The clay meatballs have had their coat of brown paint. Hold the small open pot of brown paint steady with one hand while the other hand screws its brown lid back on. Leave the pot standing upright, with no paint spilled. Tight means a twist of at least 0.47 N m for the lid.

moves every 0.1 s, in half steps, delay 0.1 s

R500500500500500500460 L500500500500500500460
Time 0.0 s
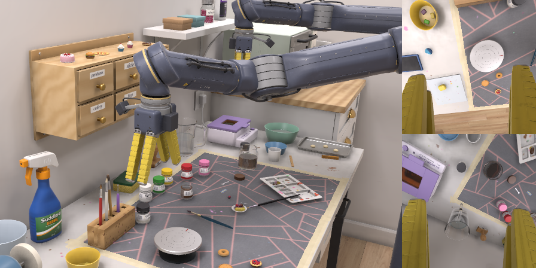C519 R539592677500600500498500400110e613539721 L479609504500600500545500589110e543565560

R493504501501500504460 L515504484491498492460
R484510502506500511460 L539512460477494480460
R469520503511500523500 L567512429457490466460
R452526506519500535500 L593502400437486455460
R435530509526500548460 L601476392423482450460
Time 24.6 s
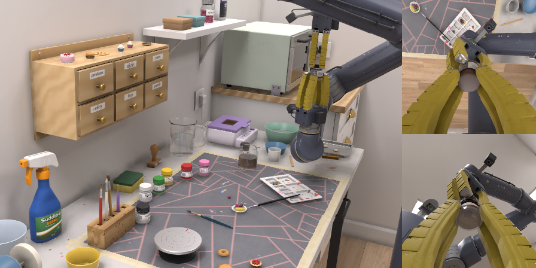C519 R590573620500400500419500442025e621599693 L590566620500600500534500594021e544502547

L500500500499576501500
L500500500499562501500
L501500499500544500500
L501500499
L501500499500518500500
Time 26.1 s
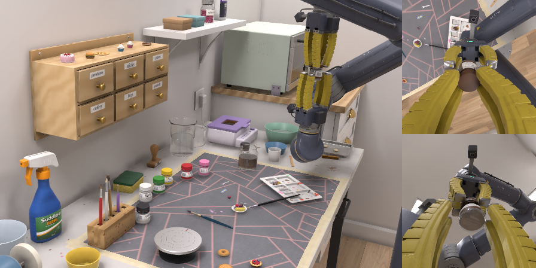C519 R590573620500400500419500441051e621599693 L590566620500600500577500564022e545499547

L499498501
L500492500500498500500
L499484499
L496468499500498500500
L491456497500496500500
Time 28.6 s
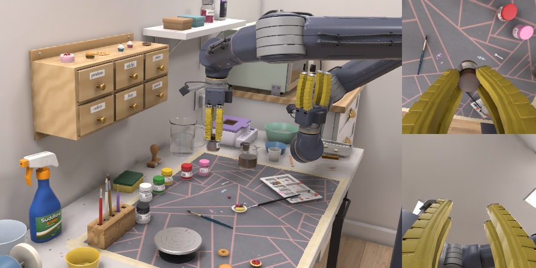C519 R590573620500400500420500440051e621599693 L511623595501600500507500600022e544537520

L431588482500478503500
L438588484500480503500
L455584489500486503500
L472578495500490503500
L487566502
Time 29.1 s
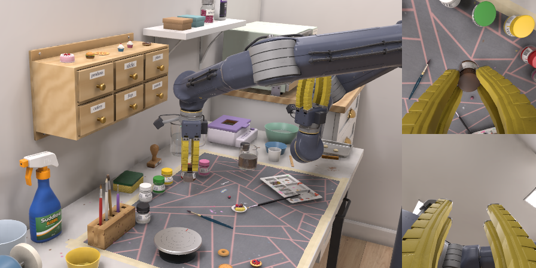C519 R590573620500400500420500440051e621599693 L497643591501600499492501600022e543549526

L497554503
L501538504
L501526501
L501516501
L500508500
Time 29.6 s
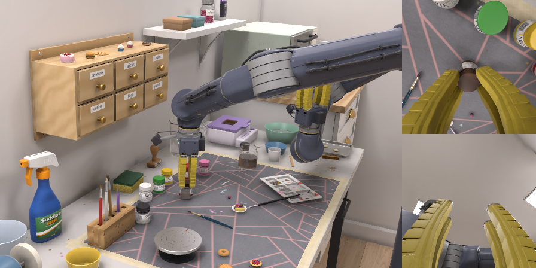C519 R590573620500400500420500440051e621599693 L497654591500600500490500600022e544556530

hold
hold
L500504500500500500518
hold
hold
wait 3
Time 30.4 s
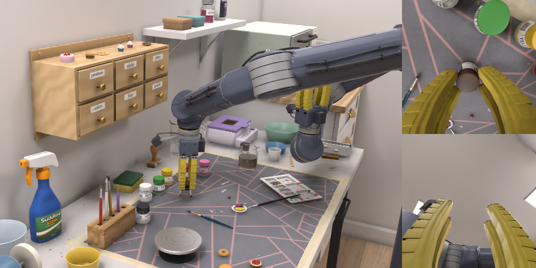C519 R590573620500400500420500440051e621599693 L496655591500600500491500600035e544557530

L500494500
L500486500
L501468501
L503450503
L513438504
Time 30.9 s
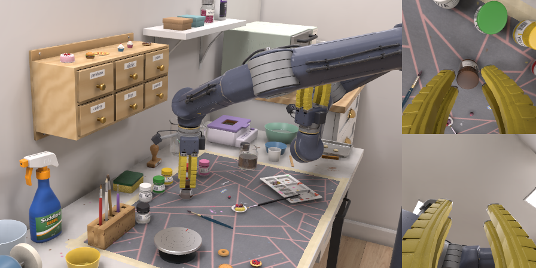C519 R590573620500400500420500440051e621599693 L497650591500600500490500600038e544553528

L528434508
L544434512
L557438517
L554450517
L540466511
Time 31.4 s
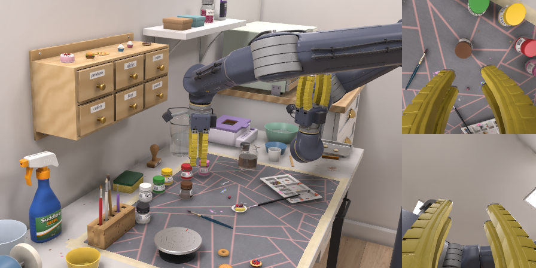C519 R590573620500400500420500440051e621599693 L507633594499600500490500600038e544543522

L523482505
L509492503
hold
hold
hold
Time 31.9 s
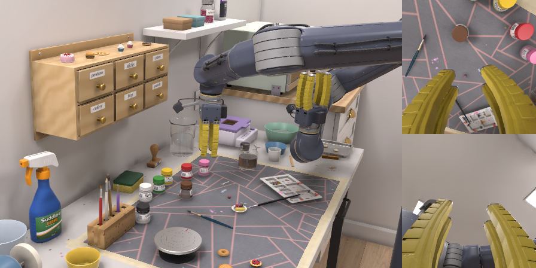C519 R590573620500400500420500440051e621599693 L511630595500600500490500600038e544542521

hold
hold
hold
hold
hold
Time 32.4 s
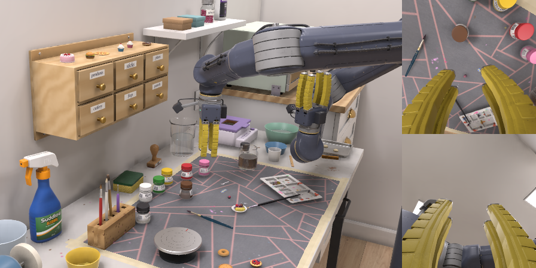C519 R590573620500400500420500440051e621599693 L511630595500600500490500600038e544542521

hold
hold
hold
hold
hold
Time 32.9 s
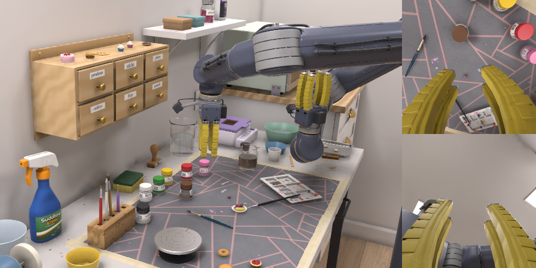C519 R590573620500400500420500440051e621599693 L511630595500600500490500600038e544542521

done
